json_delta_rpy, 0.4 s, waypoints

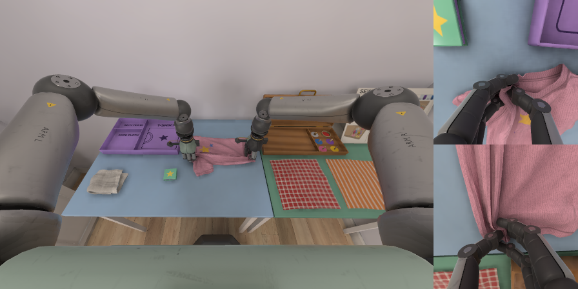R 568 -182 800, 2 1 -100, 100 4 2, 2, tips 0 -12 144, 23 -6 143, 0 8 147, -23 -13 140. L 552 134 800, -1 0 -100, 100 -1 -1, 1, tips 0 8 144, 23 11 140, 0 -10 148, -23 2 144. Base. Head 0 52. Camera 130 0 1444, 62 0 -79, 0 -100 0

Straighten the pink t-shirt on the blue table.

{"right": {"position": {"x": 1.9, "y": -0.1, "z": 12.1}, "rotation": {"roll": -0.1, "pitch": 0.2, "yaw": 0.0}, "grip": 0.00, "thumb": {"thumb_x": 0.0, "thumb_y": 23.5, "thumb_z": -13.6}, "index": {"index_x": 0.0, "index_y": -5.8, "index_z": -3.2}, "middle": {"middle_x": 0.0, "middle_y": -18.5, "middle_z": -7.8}, "ring": {"ring_x": 0.0, "ring_y": 0.2, "ring_z": 0.1}}, "left": {"position": {"x": 2.4, "y": 1.0, "z": 13.2}, "rotation": {"roll": 0.0, "pitch": -0.1, "yaw": 0.0}, "grip": 0.00, "thumb": {"thumb_x": 0.0, "thumb_y": -23.8, "thumb_z": -14.3}, "index": {"index_x": 0.0, "index_y": 1.4, "index_z": -0.9}, "middle": {"middle_x": 0.0, "middle_y": 19.6, "middle_z": -8.4}, "ring": {"ring_x": 0.0, "ring_y": 7.1, "ring_z": -3.9}}}
